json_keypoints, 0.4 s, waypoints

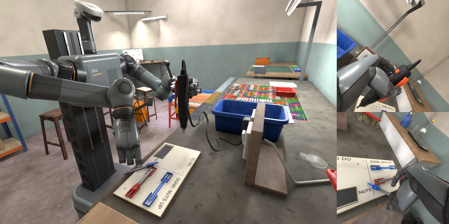R 524 -327 41, -2 2 -100, 62 -79 -3, 10, tips 18 27 108, 26 65 109, 6 44 75, -13 40 66. L 607 -134 224, 14 -99 -4, -99 -14 -3, 40, tips 18 -18 124, 26 -75 125, 6 -75 124, -14 -43 56. Base. Camera 816 -664 370, -42 83 -37, 90 43 -5
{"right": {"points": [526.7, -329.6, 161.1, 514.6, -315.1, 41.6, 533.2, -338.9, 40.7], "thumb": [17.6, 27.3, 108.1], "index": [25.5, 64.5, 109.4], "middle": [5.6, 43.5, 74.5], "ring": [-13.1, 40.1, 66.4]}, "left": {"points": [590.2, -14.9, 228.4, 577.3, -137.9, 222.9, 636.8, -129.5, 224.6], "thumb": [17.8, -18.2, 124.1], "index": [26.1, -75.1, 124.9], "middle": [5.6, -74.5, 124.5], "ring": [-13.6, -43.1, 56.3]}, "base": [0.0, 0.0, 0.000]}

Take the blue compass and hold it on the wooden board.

{"right": {"points": [525.7, -329.6, 149.2, 513.5, -314.8, 29.8, 532.2, -339.1, 28.8], "thumb": [17.6, 27.4, 108.1], "index": [25.7, 64.6, 109.3], "middle": [5.6, 43.5, 74.7], "ring": [-13.2, 40.4, 66.2]}, "left": {"points": [589.6, -14.9, 229.5, 584.1, -136.8, 224.3, 628.8, -130.5, 225.7], "thumb": [21.2, -41.4, 119.0], "index": [25.2, -64.0, 122.9], "middle": [5.6, -63.8, 120.9], "ring": [-13.5, -43.1, 56.3]}}
